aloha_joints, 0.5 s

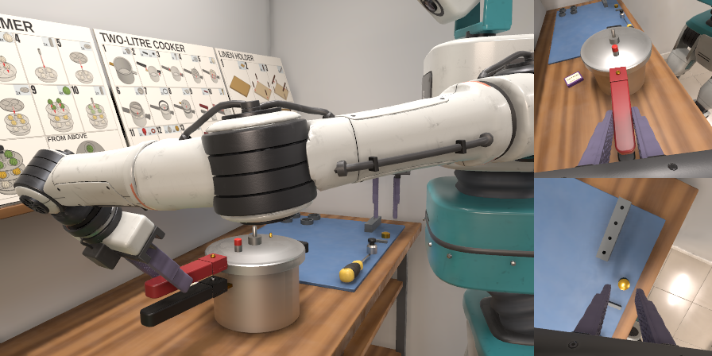R joints 102 120 -107 111 82 -86 -100, 213 -576 80, 0 0 -100, -100 -5 0, 42. L joints 82 39 -89 61 -49 85 -94, 520 160 141, -25 -66 -71, -93 35 0, 30. Torso joints 372. Base. Camera 194 789 412, 26 -95 -16, -97 -26 -3
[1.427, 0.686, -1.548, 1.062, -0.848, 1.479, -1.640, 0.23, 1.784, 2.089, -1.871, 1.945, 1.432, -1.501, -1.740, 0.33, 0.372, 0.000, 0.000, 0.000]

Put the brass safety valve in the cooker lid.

[1.427, 0.688, -1.547, 1.064, -0.846, 1.479, -1.639, 0.00, 1.768, 2.082, -1.933, 1.933, 1.411, -1.426, -1.733, 0.33, 0.372, 0.000, 0.000, 0.000]
